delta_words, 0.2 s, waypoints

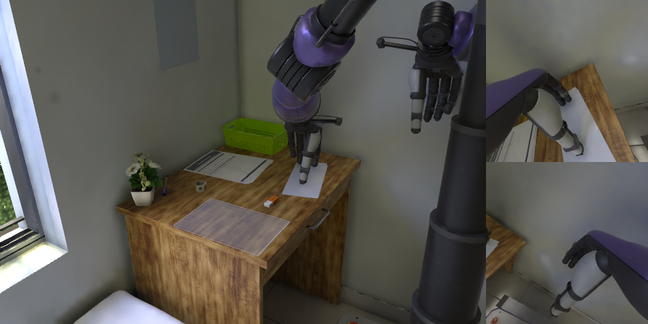R 547 430 1271, 0 100 0, 52 0 86, 118, tips 16 -21 214, 37 123 219, 7 123 219, -22 124 213, -48 128 191. L 239 671 1442, 3 100 4, -28 5 -96, 119, tips 15 22 214, 37 -123 219, 7 -123 219, -22 -125 213, -48 -128 191. Camera 1445, -1 41 91, 100 2 0

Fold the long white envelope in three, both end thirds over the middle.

R right 0t500500500i500501500m500500500l500500500 L left 8 down 5 near 20 ccw 6 tipright 1 close 1t500499501i500500500m500500500l500500500
